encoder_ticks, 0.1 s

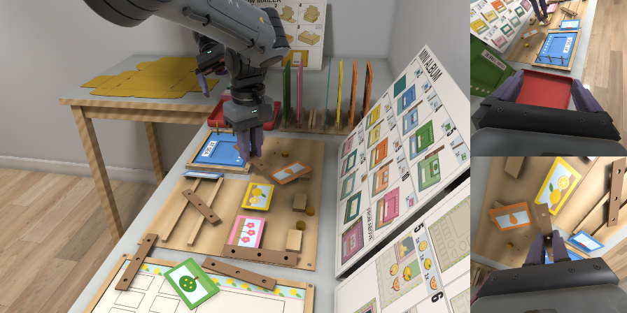R joints -9 43 -33 100 -53 -53 -2, 248 -273 68, 0 0 -100, -100 -7 0, 19. L joints 16 29 -48 70 -59 9 143, 324 57 107, -14 -82 -55, -82 41 -40, 94. Torso joints 774. Base. Camera -50 -876 463, 34 79 -52, 90 -43 -5
1951,2532,1670,3182,1450,1442,2025,19,2229,2380,1498,2848,1376,2145,3678,94,774,0,0,2048

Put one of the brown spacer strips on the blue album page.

2003,2488,1621,3175,1417,1401,1978,13,2230,2380,1498,2848,1376,2145,3678,94,774,0,0,2048
